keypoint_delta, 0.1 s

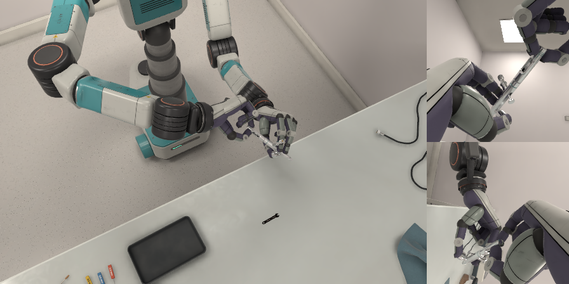R 85 792 440, 76 57 -33, 41 -1 91, 0, tips 19 37 104, 19 57 104, 7 32 70, -8 29 64, -17 31 56. L 143 847 418, 0 12 -99, -57 82 10, 21, tips 14 -29 122, 23 -65 122, 5 -66 123, -8 -29 64, -17 -31 56. Camera 1928, -1 89 46, 100 1 0

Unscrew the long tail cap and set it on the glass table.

R501500501503496502494507503t501511494i502491495m500500501r500500499l501500501 L500500500508487499492511502t502477491i500509498m500512496r500500499l501500501
